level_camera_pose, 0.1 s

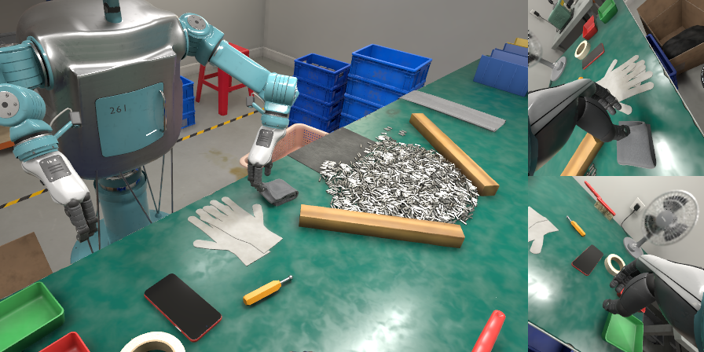R -296 489 520, 1 100 1, 70 0 -71, 26, tips 15 26 124, 21 67 125, 4 67 125. L 30 567 800, 14 98 17, 39 -21 90, 34, tips 15 -22 124, 21 -71 125, 4 -72 125. Camera 640, 3 57 82, 100 -6 0
R426622380501600501570500429026t500500500i500500500m500500500 L508642450514598517539479590034t500500500i500500500m500500500

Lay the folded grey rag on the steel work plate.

Rt500501500 L507642450510598514524484596034
